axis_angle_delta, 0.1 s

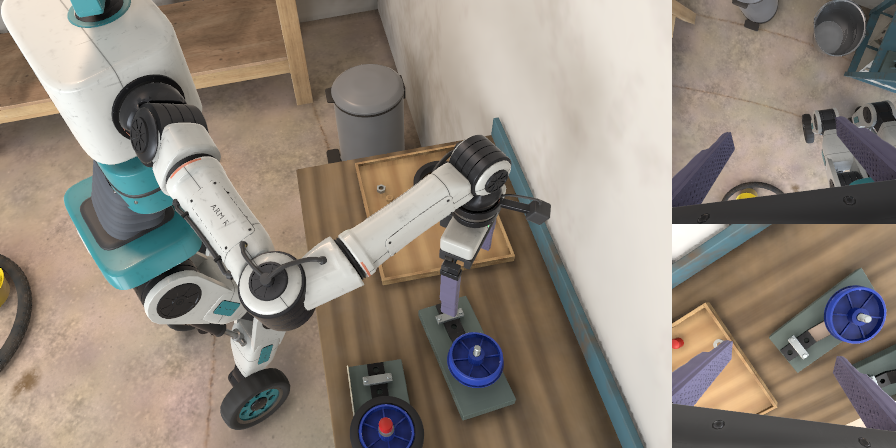R 334 -594 136, 0 -1 -100, -91 -42 1, 128. L 319 315 253, 0 0 -100, 0 -100 0, 128. Base. Camera -67 -951 994, 27 53 -80, 81 -57 -10

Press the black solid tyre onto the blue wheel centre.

right position: 2.9 4.3 -0.9; rotation: 0.91 -0.39 0.11 0.6
left position: 0.0 0.0 0.0; rotation: -1.00 -0.01 0.03 0.1
base: 0.0 0.0 0.0
